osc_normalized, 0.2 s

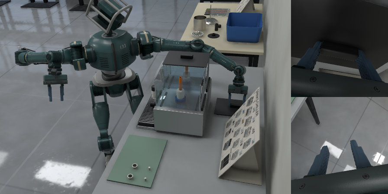R 481 -346 305, 49 -14 -86, 19 -95 25, 44. L 461 660 28, 36 -21 -91, 49 87 0, 70. Base. Camera 1893 -154 1158, -82 15 -55, 23 97 -7

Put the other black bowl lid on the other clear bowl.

[0.000, 0.000, 0.000, 0.000, 0.000, 0.000, 0.20, 0.003, -0.003, 0.129, 0.000, 0.000, 0.000, -0.08, 0.000, 0.000, 0.000]
